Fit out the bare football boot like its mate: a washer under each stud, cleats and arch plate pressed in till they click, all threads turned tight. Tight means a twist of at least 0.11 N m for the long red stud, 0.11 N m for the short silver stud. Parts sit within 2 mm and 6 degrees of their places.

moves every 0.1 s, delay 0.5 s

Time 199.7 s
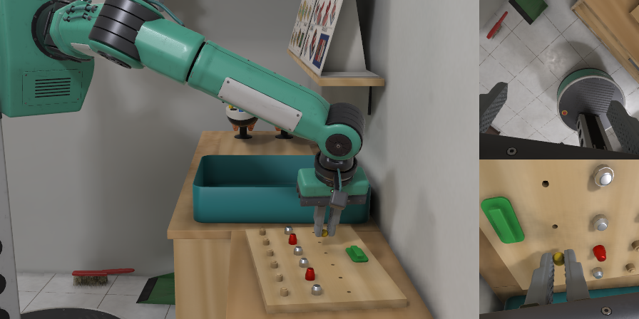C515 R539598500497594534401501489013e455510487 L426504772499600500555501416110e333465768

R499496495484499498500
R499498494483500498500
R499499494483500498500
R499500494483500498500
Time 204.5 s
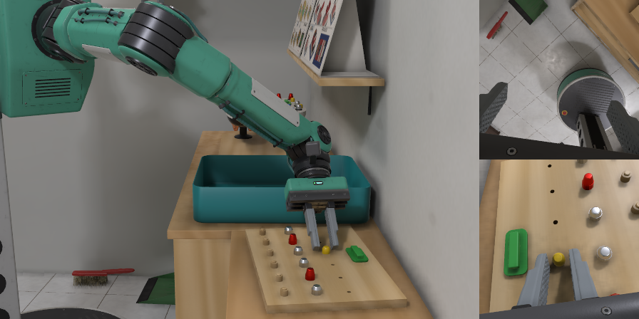C515 R539605494508571430401500488023e467514494 L426504772499600500555501416110e333465768

hold
hold
R499500498514500502500
R499501496528500504500
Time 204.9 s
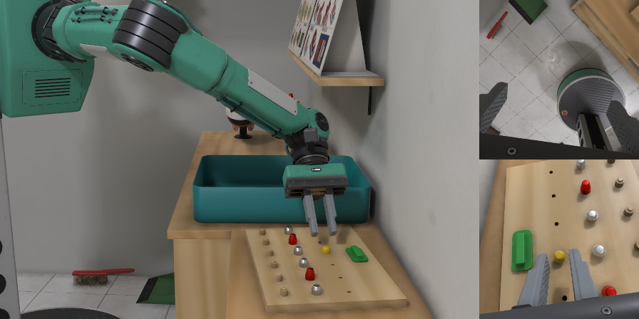C515 R539599497509572431401501488023e465512492 L426504772499600500555501416110e333465768

R499499493533500504500
R499499493534500504500
R500498496534500503500
R500498499531500503500
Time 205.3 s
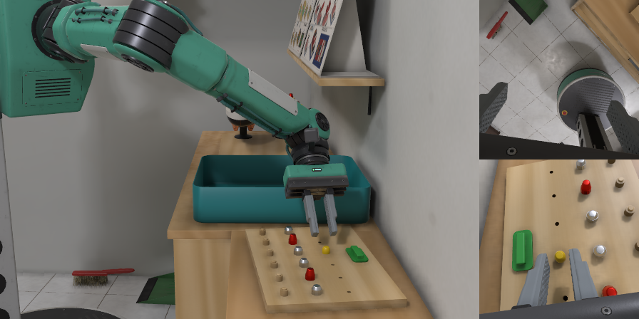C515 R539600497508578437401501488023e463511491 L426504772499600500555501416110e333465768

R499497501519500502500
R499498502507500500500
hold
R498498500
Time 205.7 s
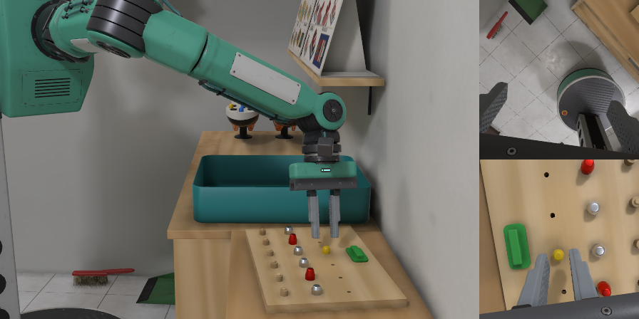C515 R539600494502599484401500488023e455506487 L426504772499600500555501416110e333465768

hold
hold
hold
hold
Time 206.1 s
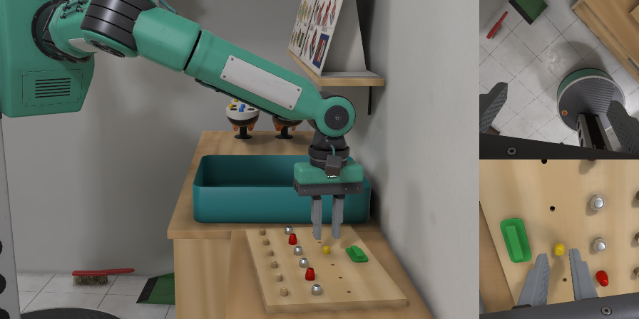C515 R540599494501600501401501488023e454506487 L426504772499600500555501416110e333465768

hold
R499505500
R499511501
R500514501
R499514500
R499508500
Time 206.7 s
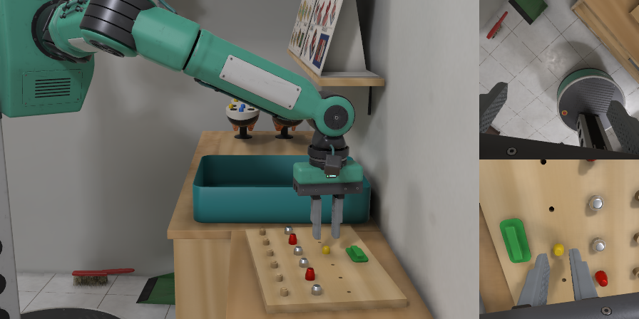C515 R539599494501600501401501488023e454506486 L426504772499600500555501416110e333465768

R499501501
hold
hold
R499499500500500500477
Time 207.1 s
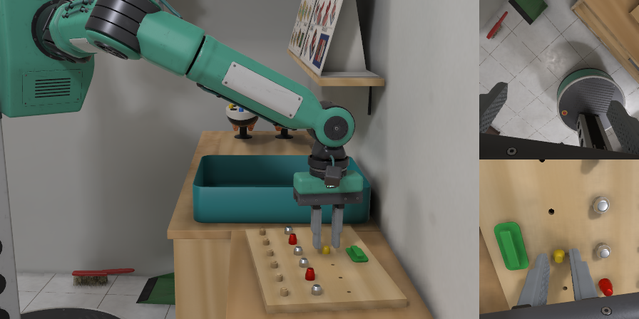C515 R540605494501600501401501489023e455507487 L426504772499600500555501416110e333465768

R499499500
hold
hold
hold
hold
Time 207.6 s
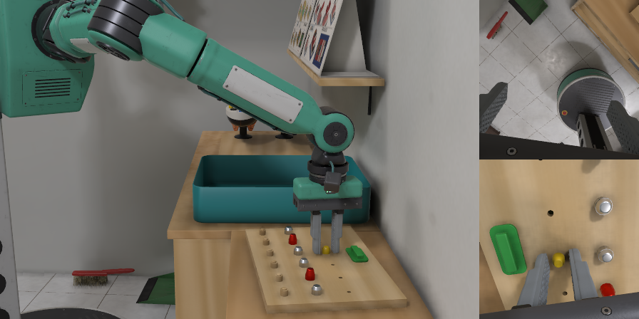C515 R540606494501600501401501488023e456508488 L426504772499600500555501416110e333465768

R499497500
R499494500
R499493500
R499492501e497503498
R499491501
R499492500
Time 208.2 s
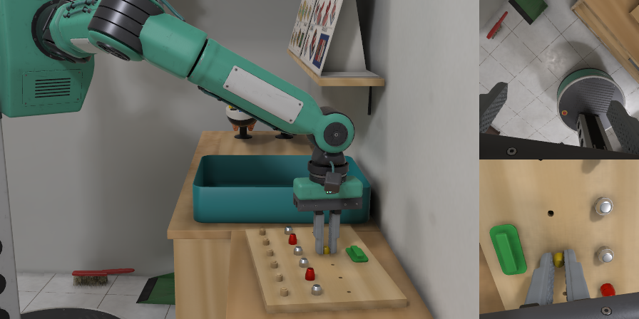C515 R540606494501600501401501488013e456508488 L426504772499600500555501416110e333465768

R498495500
hold
hold
hold
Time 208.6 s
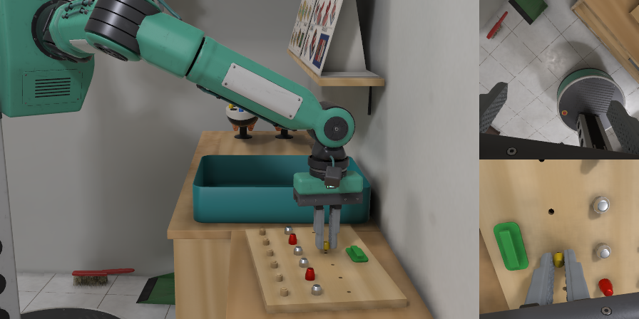C515 R540603494501600501401501488013e455508487 L426504772499600500555501416110e333464768

R499485500
R498471503
R490463514500499500500
R482462527500497500500
R475466538500496500500
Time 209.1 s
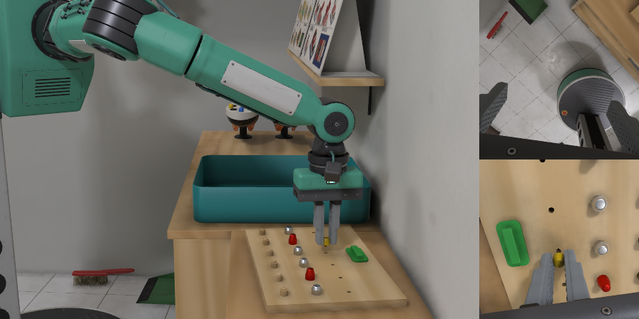C515 R540602494501600501401501488013e454508487 L426504772499600500555501416110e333464768

R470471546500495500500e481493494
R468476550500495501500e484496495
R467479552501495501500e489497497
R467481552501495501500
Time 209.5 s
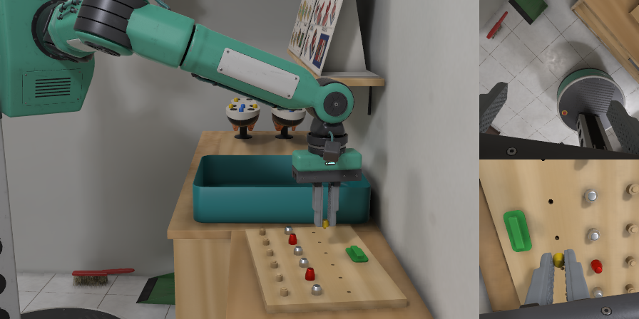C515 R538592497501600501401501488013e450505485 L426504772499600500555501416110e333464768

R467481553501495500500
R467482554501495500500
R469483554501495501500e509505502
R472484556501495501500e519510505
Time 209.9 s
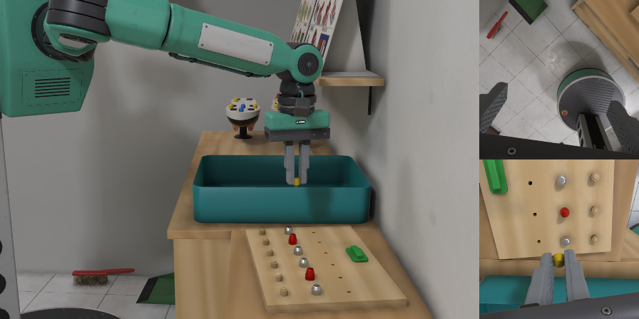C515 R524578519501600500402501480013e440501482 L426504772499600500555501416110e334464768

R475485558501495501500e529515508
R479486560500495501500
R482488562500493501500
R486490563501486501500
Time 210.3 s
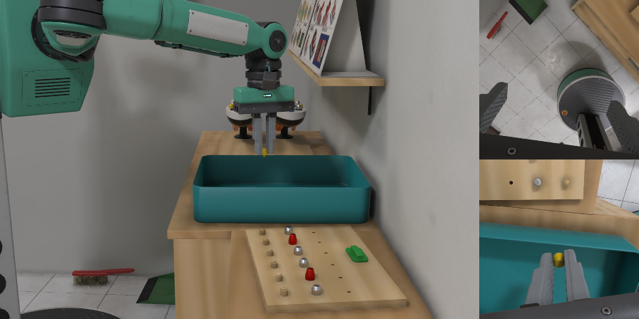C515 R510570542501600500404501472013e439500482 L426504772499600500555501416110e334465768

R489491563501481500500
R493493563501480500500
R496495563500481500500
R500496563500484500500
